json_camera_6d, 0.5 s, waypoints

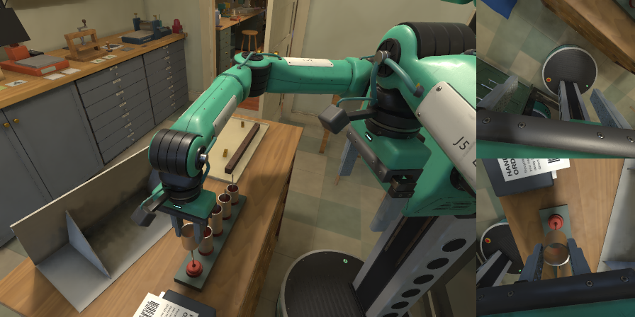R -102 158 541, -3 80 60, -93 -23 27, 36. L 195 55 409, -3 80 60, -7 -60 80, 110. Base. Camera 614, 3 -80 -60
{"right": {"position": [-0.102, 0.158, 0.541], "rotation": [-0.356, 0.551, -0.754, -0.934, -0.232, 0.271], "gripper": 0.036}, "left": {"position": [0.195, 0.055, 0.409], "rotation": [-0.997, 0.018, -0.075, -0.071, -0.601, 0.796], "gripper": 0.110}, "base": [0.000, 0.000, 0.000]}

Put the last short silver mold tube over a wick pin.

{"right": {"position": [-0.105, 0.226, 0.591], "rotation": [-0.358, 0.551, -0.754, -0.933, -0.232, 0.274], "gripper": 0.026}, "left": {"position": [0.195, 0.056, 0.409], "rotation": [-0.997, 0.018, -0.076, -0.071, -0.602, 0.795], "gripper": 0.110}, "base": [0.000, 0.000, 0.000]}
